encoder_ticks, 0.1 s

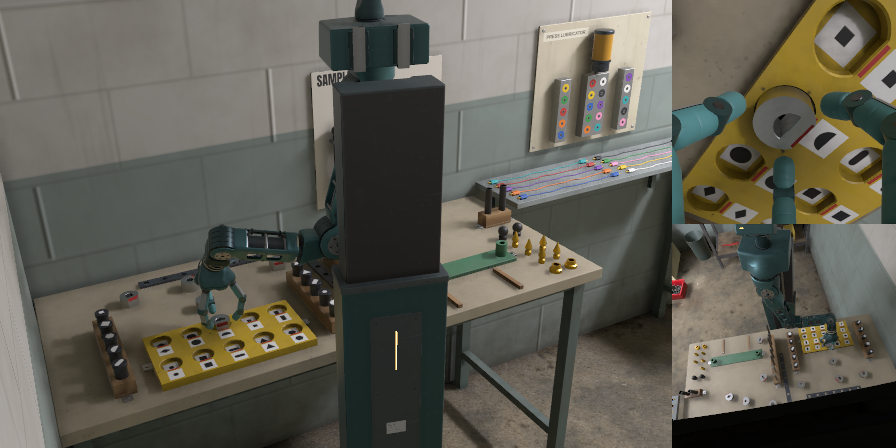R joints -93 8 95 -38 -88 -113, 127 374 48, 0 1 -100, -93 -38 0, 63, tips 0 -41 153, 34 20 153, -34 20 153. Torso joints 751. Base. Camera -1433 354 990, 89 -16 -42, -20 -98 -3
988,2142,3128,1621,1047,765,63,0,-41,153,34,20,153,-34,20,153,751,0,0,2048

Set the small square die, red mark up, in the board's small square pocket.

1015,2146,3174,1626,1011,719,79,0,-48,153,41,24,153,-41,23,153,751,0,0,2048
